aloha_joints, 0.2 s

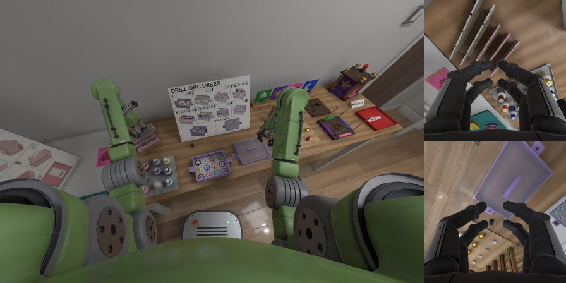R joints 11 -22 87 51 111 158 47, 470 -276 121, 0 0 -100, 61 79 0, 26, tips 18 -21 146, 18 21 147, -18 21 147, -18 -21 147. L joints 21 2 73 40 65 -153 116, 518 367 123, -1 -1 -100, -29 -96 1, 8, tips 18 12 146, 18 -12 146, -18 -12 146, -18 12 146. Torso joints 676. Base. Camera 103 0 708, 52 -1 -85, -2 -100 0
[0.373, 0.029, 1.269, 0.696, 1.126, -2.667, 2.029, 0.06, 0.018, 0.012, 0.146, 0.018, -0.012, 0.146, -0.018, -0.012, 0.146, -0.018, 0.012, 0.146, 0.200, -0.376, 1.516, 0.898, 1.932, 2.765, 0.823, 0.21, 0.018, -0.021, 0.146, 0.018, 0.021, 0.147, -0.018, 0.021, 0.147, -0.018, -0.021, 0.147, 0.676, 0.000, 0.000, 0.000]

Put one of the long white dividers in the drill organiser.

[0.359, 0.265, 1.077, 0.615, 1.017, -2.537, 1.663, 0.06, 0.018, 0.012, 0.147, 0.018, -0.012, 0.146, -0.018, -0.012, 0.146, -0.018, 0.012, 0.146, 0.200, -0.378, 1.521, 0.896, 1.930, 2.767, 0.821, 0.21, 0.018, -0.021, 0.147, 0.018, 0.022, 0.147, -0.018, 0.022, 0.147, -0.018, -0.021, 0.147, 0.676, 0.000, 0.000, 0.000]
